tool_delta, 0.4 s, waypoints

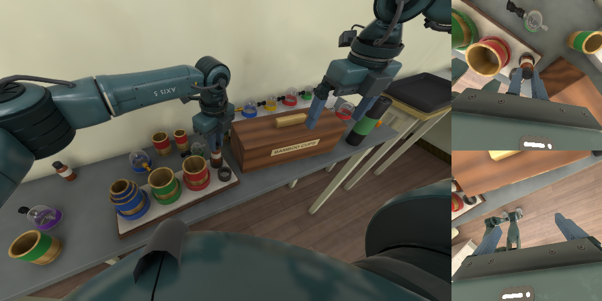R 243 241 318, 0 100 0, 97 0 24, 110. L -29 375 369, 0 100 0, 66 0 75, 20. Base. Camera 492, 0 74 68, 100 0 0

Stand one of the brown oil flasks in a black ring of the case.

R500500500500500500500 L501500515500500500494 B500500500
